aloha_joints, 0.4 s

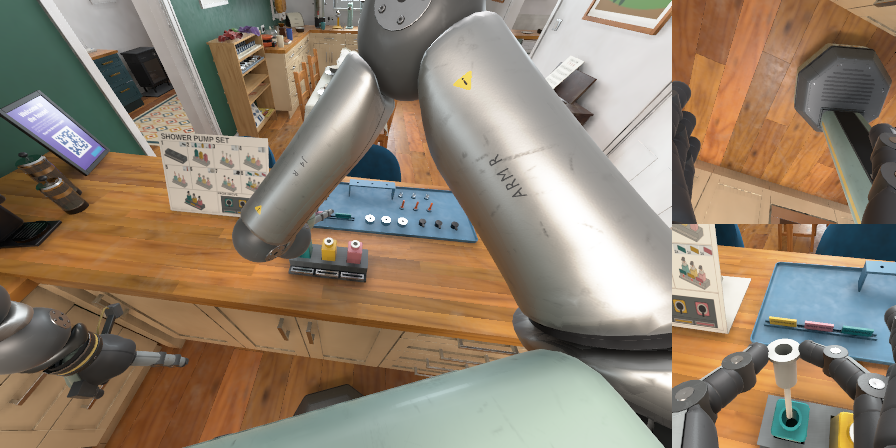R joints 125 -12 -130 115 -74 -32 -46, 588 -10 1161, 86 -10 -51, -11 -99 1, 20, tips 0 -20 145, 23 78 145, 0 18 146, -23 87 141. L joints 124 85 -133 143 -82 -6 -123, 298 362 1038, 0 0 -100, 0 -100 0, 126, tips 0 76 145, 23 -74 147, 0 -74 147, -23 -74 147. Torso joints 864. Base. Camera 131 -14 1589, 65 -15 -75, -22 -98 0
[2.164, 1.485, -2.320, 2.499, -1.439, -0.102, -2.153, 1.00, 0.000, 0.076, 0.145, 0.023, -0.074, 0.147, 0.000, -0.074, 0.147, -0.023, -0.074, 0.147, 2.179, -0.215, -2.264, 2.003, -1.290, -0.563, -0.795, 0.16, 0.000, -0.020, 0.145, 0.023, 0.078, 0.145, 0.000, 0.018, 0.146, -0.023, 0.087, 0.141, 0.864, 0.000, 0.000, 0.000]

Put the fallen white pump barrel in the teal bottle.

[2.164, 1.486, -2.320, 2.499, -1.439, -0.102, -2.153, 1.00, 0.000, 0.076, 0.145, 0.023, -0.074, 0.147, 0.000, -0.074, 0.147, -0.023, -0.074, 0.147, 2.119, -0.252, -2.303, 1.978, -1.297, -0.602, -0.756, 0.04, 0.000, -0.014, 0.142, 0.023, 0.078, 0.145, 0.000, 0.009, 0.143, -0.023, 0.089, 0.141, 0.864, 0.000, 0.000, 0.000]
